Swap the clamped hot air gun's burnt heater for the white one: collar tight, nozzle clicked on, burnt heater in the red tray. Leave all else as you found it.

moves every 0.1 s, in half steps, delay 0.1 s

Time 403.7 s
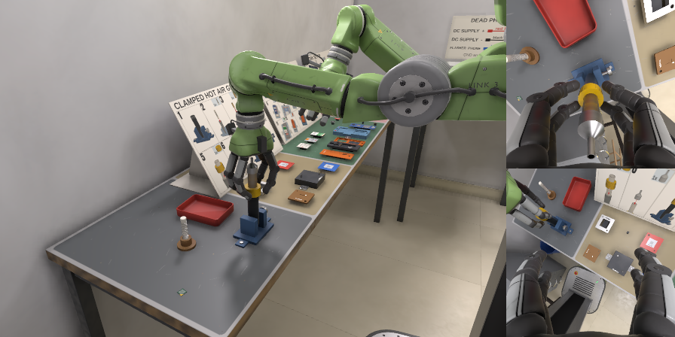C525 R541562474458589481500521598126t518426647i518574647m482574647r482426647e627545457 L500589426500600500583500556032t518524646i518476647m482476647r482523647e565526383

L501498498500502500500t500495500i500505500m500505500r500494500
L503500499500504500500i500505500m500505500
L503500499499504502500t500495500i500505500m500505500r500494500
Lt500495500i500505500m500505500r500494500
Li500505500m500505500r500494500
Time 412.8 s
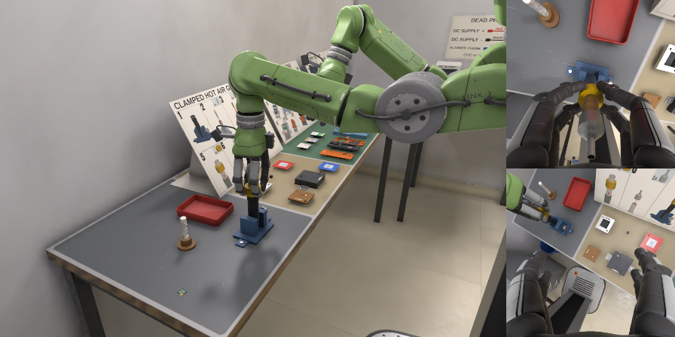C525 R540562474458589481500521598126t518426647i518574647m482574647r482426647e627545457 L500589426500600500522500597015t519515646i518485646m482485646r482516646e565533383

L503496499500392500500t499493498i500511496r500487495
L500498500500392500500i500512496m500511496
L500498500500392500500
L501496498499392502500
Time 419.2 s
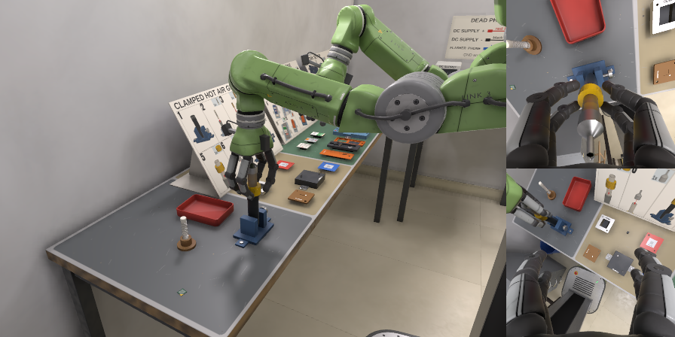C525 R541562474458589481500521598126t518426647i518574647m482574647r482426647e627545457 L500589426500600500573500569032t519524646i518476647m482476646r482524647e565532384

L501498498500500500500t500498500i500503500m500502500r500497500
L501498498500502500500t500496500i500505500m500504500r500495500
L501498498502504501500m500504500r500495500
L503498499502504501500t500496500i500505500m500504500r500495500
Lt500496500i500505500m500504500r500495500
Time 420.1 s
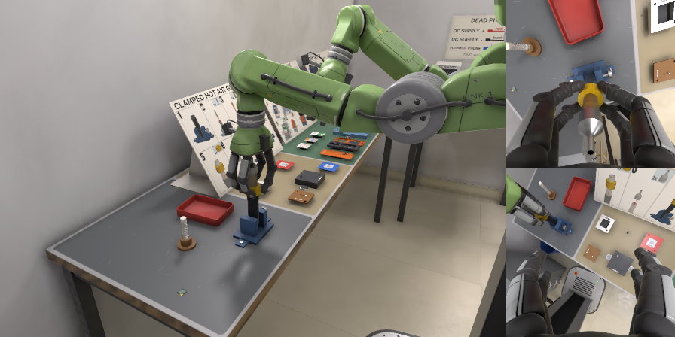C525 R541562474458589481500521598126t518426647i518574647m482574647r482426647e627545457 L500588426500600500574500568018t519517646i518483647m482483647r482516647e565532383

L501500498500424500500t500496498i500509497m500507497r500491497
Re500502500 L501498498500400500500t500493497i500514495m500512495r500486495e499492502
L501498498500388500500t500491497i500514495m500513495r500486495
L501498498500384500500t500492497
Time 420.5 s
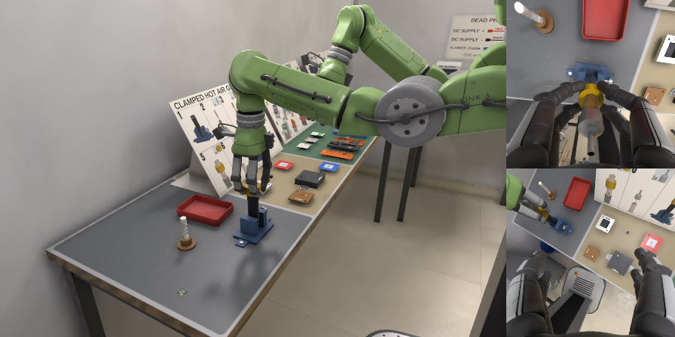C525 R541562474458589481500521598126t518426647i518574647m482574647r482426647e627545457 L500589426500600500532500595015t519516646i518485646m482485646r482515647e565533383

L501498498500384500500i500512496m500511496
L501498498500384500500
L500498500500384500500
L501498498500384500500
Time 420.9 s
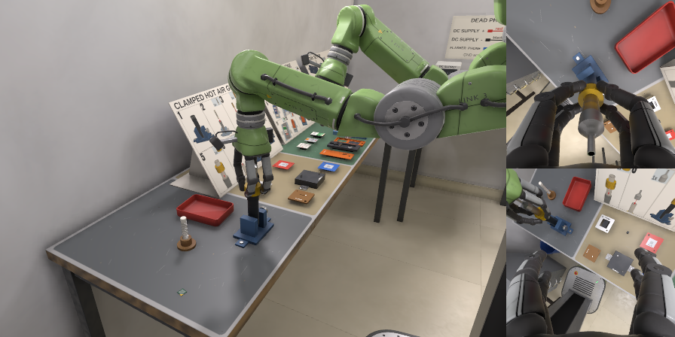C525 R541562474458589481500521598126t518426647i518574647m482574647r482426647e627545457 L500588426500600500452500588014t519515646i518486646m482485646r482515647e564535383

L501498498500386500500
L501498498500384500500
L501498498500384500500
L501498498500384500500
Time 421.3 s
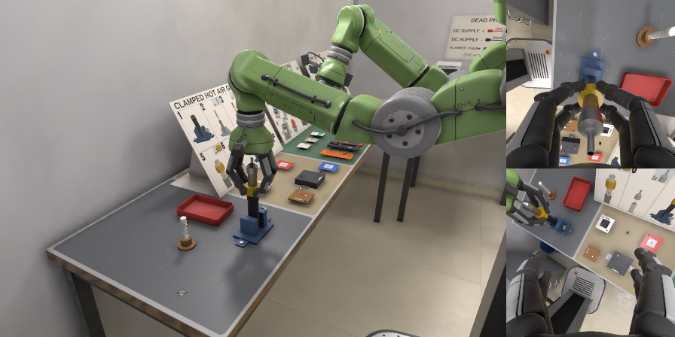C525 R541562474458589481500521598126t518426647i518574647m482574647r482426647e627545457 L500588426500600500403500524014t519515646i518485647m482485646r482514647e564539384

L501498498500386500500
L501498498500386500500
L501498498500384500500
L501498498500384500500
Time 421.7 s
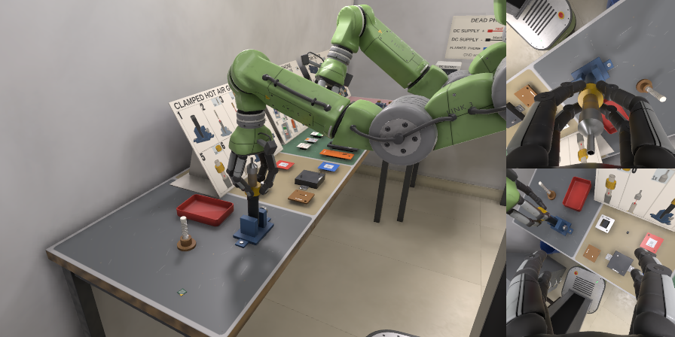C525 R541562474458589481500521598126t518426647i518574647m482574647r482426647e627545457 L500588426500600500416500445014t519515646i518485647m482485646r482514647e563542384

L501498498500384500500
L501498498500386500500
L501498498500386500500
L501498498500386500500
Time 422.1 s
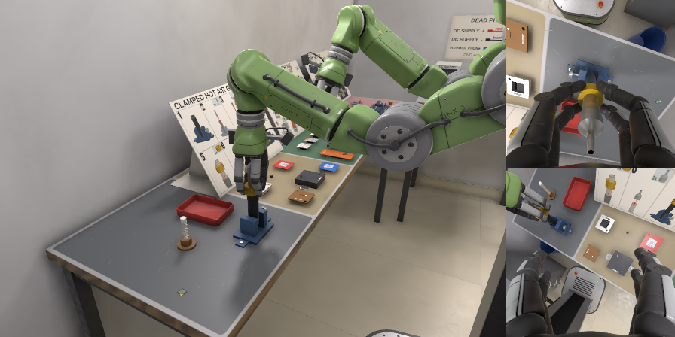C525 R541562474458589481500521598126t518426647i518574647m482574647r482426647e627545457 L500588426500600500484500401014t519515646i518485647m482485646r482514647e563545385

L501498498502384501500
L501498498502384501500
L501498498500384500500
L503498499500384500500
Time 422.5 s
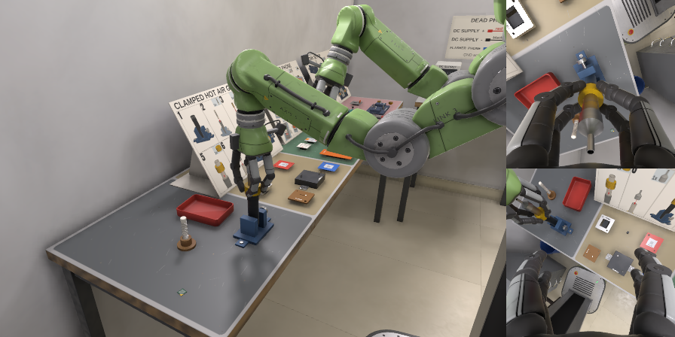C525 R541562474458589481500521598126t518426647i518574647m482574647r482426647e627545457 L500588426500600500570500428014t519515646i518485647m482485646r482514647e562548385

L503498499500386500500
L503498499500394500500
L503496499500432500500
L501494498500472500500
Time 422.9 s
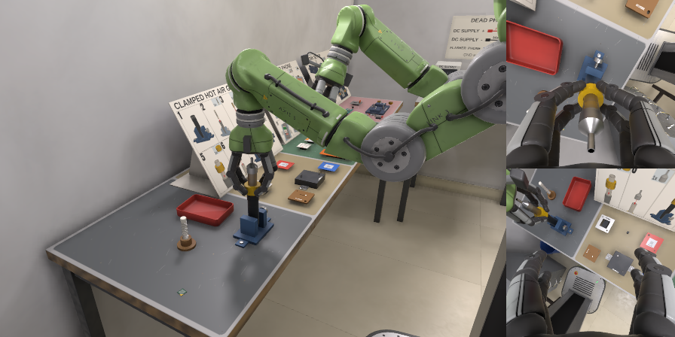C525 R540562474458589481500521598126t518426647i518574647m482574647r482426647e627545457 L500588426500600500600500498014t519515646i518485647m482485646r482514647e561550386

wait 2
L503498499
hold
L503498499
L503490499502506501500
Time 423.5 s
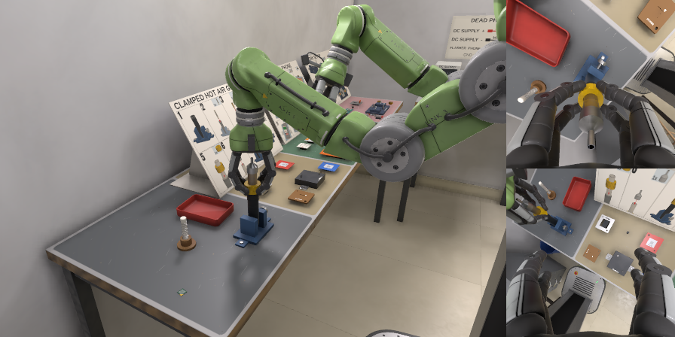C525 R541562474458589481500521598126t518426647i518574647m482574647r482426647e627545457 L500587426500600500600500503014t519515646i518485647m482485646r482514647e561550386

L503480499502512501500
L501466498500520500500
L501454498500526500500
L501448498500528500500
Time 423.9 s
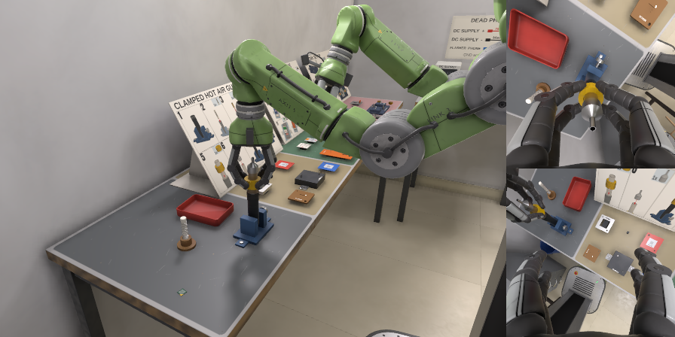C525 R540562474458589481500521598126t518426647i518574647m482574647r482426647e627545457 L500583426500600500600500492013t519514646i518486647m482486646r482514647e561548386

L503448499500530500500
L503446499498530499500
L503446499498530499500
L501448498500528500500
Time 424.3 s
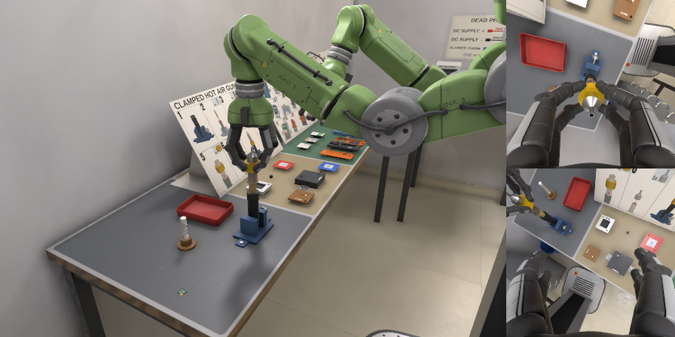C525 R541562474458589481500521598126t518426647i518574647m482574647r482426647e627545457 L500572426500600500596500471013t519514646i518486647m482486646r482514647e561539386

L501454498500524500500
L500460491500520500500
L497466483500518500500
L494486468500524500500
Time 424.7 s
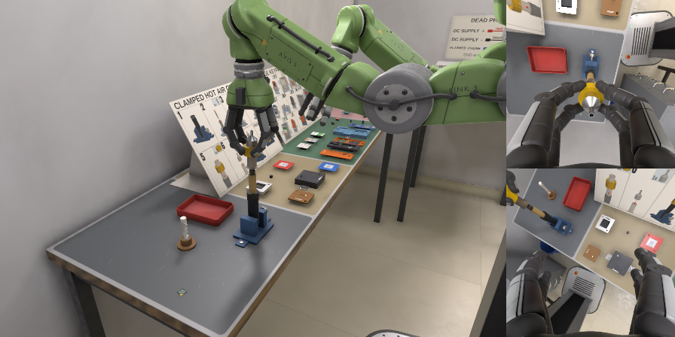C525 R540562474458589481500521598126t518426647i518574647m482574647r482426647e627545457 L500563425500600500590500456013t519514646i518486647m482486646r482514647e561529386

L491506455500530500500
L490518448500536500500
L488520447500538500500
L489522445500538500500t499494498i501512495m501510496r501487495
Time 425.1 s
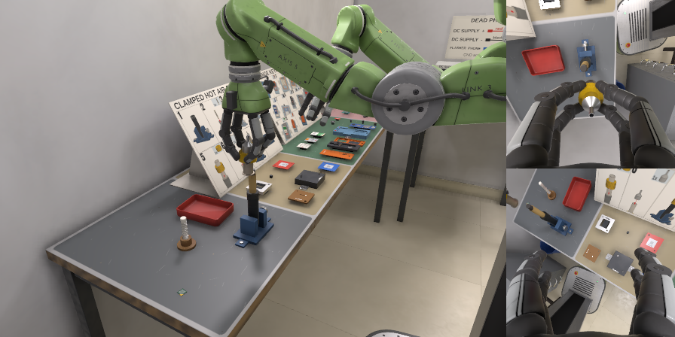C525 R540562474458589481500521598126t518426647i518574647m482574647r482426647e627545457 L498564416500600501577501436013t519514646i518486647m482486646r482514647e562528382

L489524445498538499500
L491526446498538499500
L491532446500538500500
L491542446499538502500
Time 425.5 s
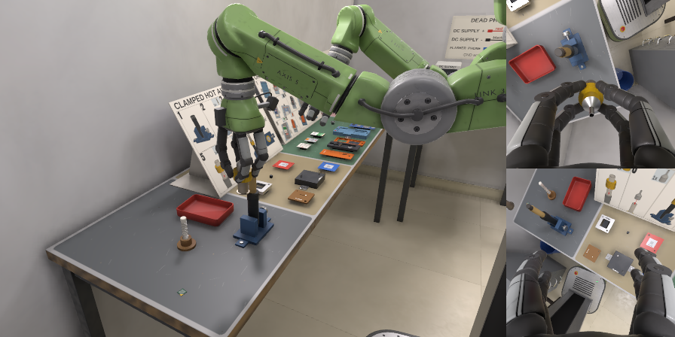C525 R540562474458589481500521598126t518426647i518574647m482574647r482426647e627545457 L496570405501600500557500418013t519514646i518486646m482486646r482514647e563530377

L488552447499538502500
L489572450500536500500t499494497i501512495m501509496r501487495
L491588455500532500500i501512495m501509496r501487495
L494600463499526502500i501512495m501509496r501487495
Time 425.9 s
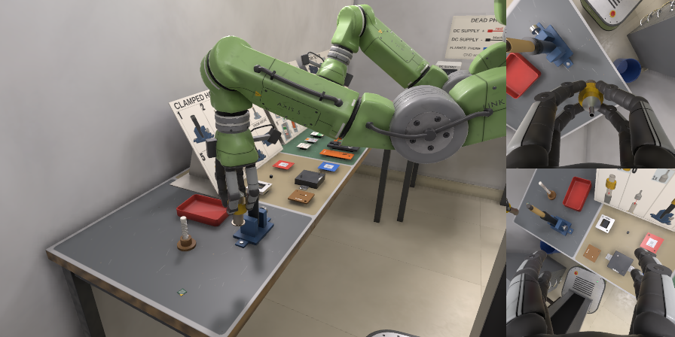C525 R541562474458589481500521598126t518426647i518574647m482574647r482426647e627545457 L493583394501600500533500406013t519514646i518486646m482486646r482514647e565536373

L496602476499518502500i501512495m501509496r501487494
L500592487i501512496m501509497r501487495
L501574494499502502500i501512496m501509497r501487495
L503552499i501512495m501509497r501488495
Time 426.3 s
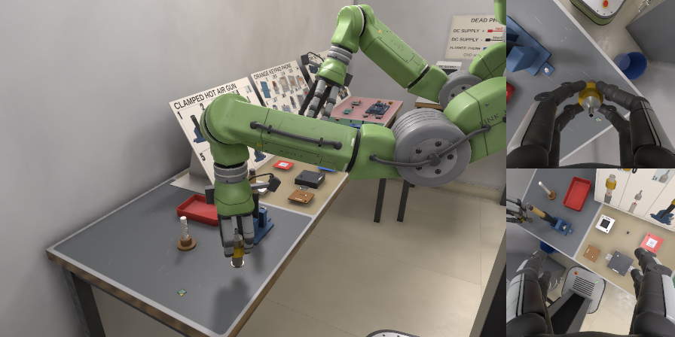C525 R540562474458589481500521598126t518426647i518574647m482574647r482426647e627545457 L492605389501600500522499402013t519514645i518486647m482486646r482514646e566545371

L502538501501500503500i501512495m501510496r501488495
L502532501i501512495m501510496r501488495
L503530499
L503528499i501512495m501509496r501488495
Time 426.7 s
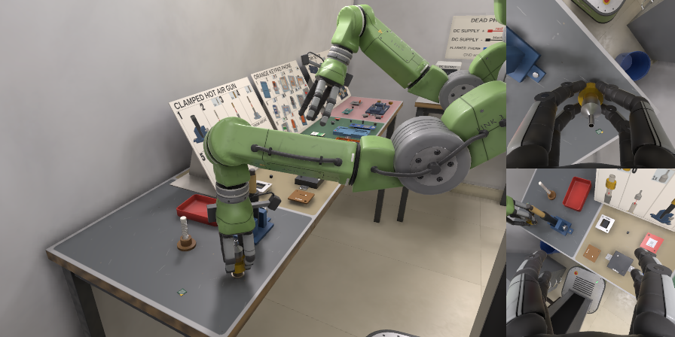C525 R541562474458589481500521598126t518426647i518574647m482574647r482426647e627545457 L492611390500600500522500402013t519514645i518486646m482486645r482514646e567547371

L502524501i501512495m501509496r501488495
L503514499i501512495m501509497r501488495
hold
L503502499
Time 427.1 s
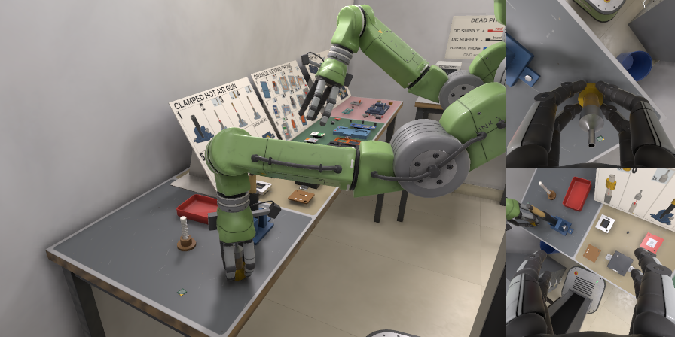C525 R541562474458589481500521598126t518426647i518574647m482574647r482426647e627545457 L492615390500600500522500402013t519514645i518486646m482486645r482514646e567548371

Li501512495m501509496r501487495
Lt500495498i501509496m501507497r501490496
Lt500498500i500503499m500502499r500497499
Lt500501500i500499500m500499500r500501500
Lt500502500i500499500m500499500r500501500
Lt500502500i500498500m500498500r500502500
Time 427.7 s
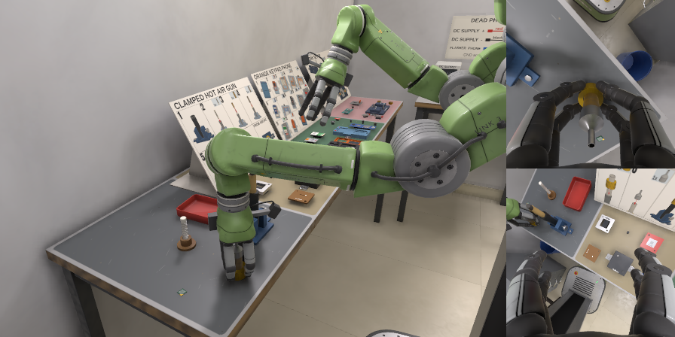C525 R541562474458589481500521598126t518426647i518574647m482574647r482426647e627545458 L492615390500600500522500402016t519516645i518484646m482485646r482516647e567548371

Lt500503500i500498500m500498500r500502500
Lt500506500i500493500m500494500r500507499
Lt499508501i500492500m500493501r500508500
Lt499505501
Lt500501501i500498500r500503500
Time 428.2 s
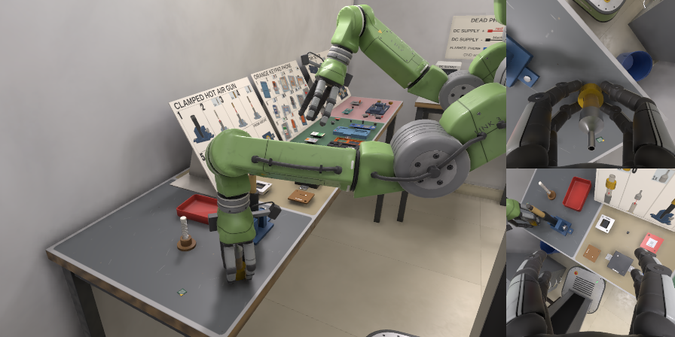C525 R540562474458589481500521598126t518426647i518574647m482574647r482426647e627545458 L492616390500600500522500402029t519523646i518478646m482479646r482522646e567548371

L503496499r500501500
L503484499
L501466498
L500438500r500499500
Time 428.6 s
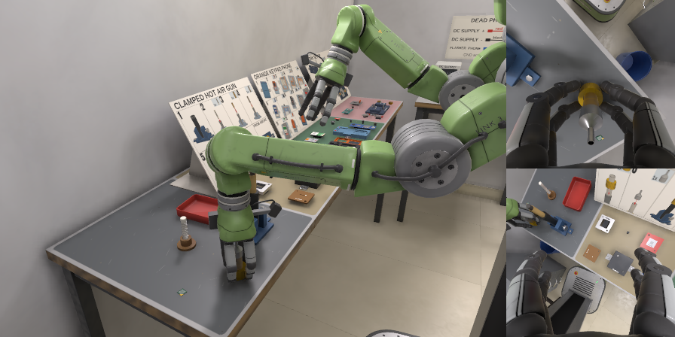C525 R540562474458589481500521598126t518426647i518574647m482574647r482426647e627545457 L492614389500600500522500402030t519522646i518477646m482477646r482524646e567548371

L500416500t500501500
L502404501
L503402504500502500500
L504402518501512503500
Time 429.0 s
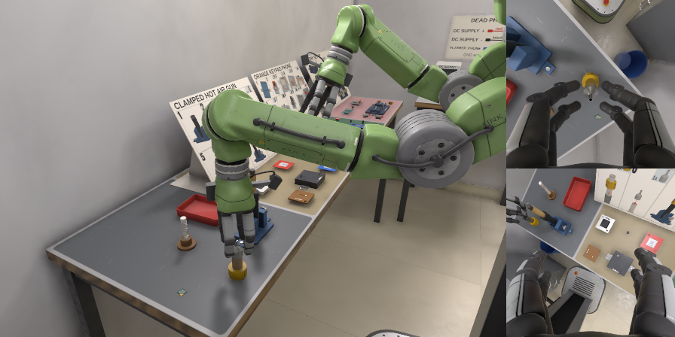C525 R540562474458589481500521598126t518426647i518574647m482574647r482426647e627545458 L492597389499600500522500402031t519523646i518477646m482477646r482523646e567544371

L507406535501522507500
L511424550502530510500
L512446557503534513500
L512462562502536514500
